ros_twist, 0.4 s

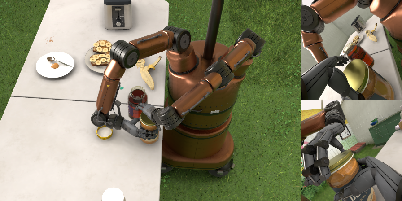R 411 -268 93, -44 88 -18, 89 45 0, 81, tips 12 -11 103, 17 88 104, 3 86 106, -11 87 103. L 406 -267 137, -20 -10 -97, 73 65 -21, 81, tips 11 31 89, 18 -103 96, 4 -102 98, -10 -103 94. Camera 1420 -239 1399, -66 -2 -75, -6 100 3

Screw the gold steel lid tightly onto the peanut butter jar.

right_twist: {linear: {x: 0.000, y: 0.000, z: 0.000}, angular: {x: 0.00, y: 0.00, z: 0.00}}
right_gripper: {position: 0.070}
right_thumb: {thumb_x: 0.000, thumb_y: 0.000, thumb_z: 0.000}
right_index: {index_x: 0.000, index_y: 0.000, index_z: 0.000}
right_middle: {middle_x: 0.000, middle_y: 0.000, middle_z: 0.000}
right_ring: {ring_x: 0.000, ring_y: 0.000, ring_z: 0.000}
left_twist: {linear: {x: 0.000, y: 0.000, z: 0.000}, angular: {x: 0.00, y: 0.00, z: 0.00}}
left_gripper: {position: 0.081}
left_thumb: {thumb_x: -0.001, thumb_y: -0.003, thumb_z: 0.000}
left_index: {index_x: 0.000, index_y: 0.000, index_z: 0.000}
left_middle: {middle_x: 0.000, middle_y: 0.000, middle_z: 0.000}
left_ring: {ring_x: 0.000, ring_y: 0.000, ring_z: 0.000}
